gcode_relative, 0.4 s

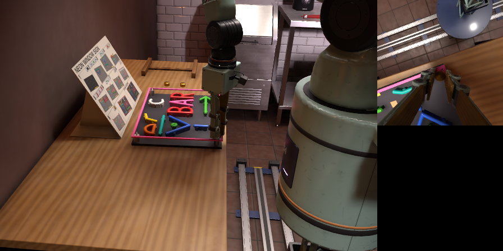R 309 -336 68, 0 0 -100, 46 89 0, 26. Base. Camera 330 779 694, 6 -87 -48, -100 -8 2

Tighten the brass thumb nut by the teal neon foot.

G91 G1 X0.0 Y0.0 Z0.0 A0.1 B0.0 C-7.6 S40.7
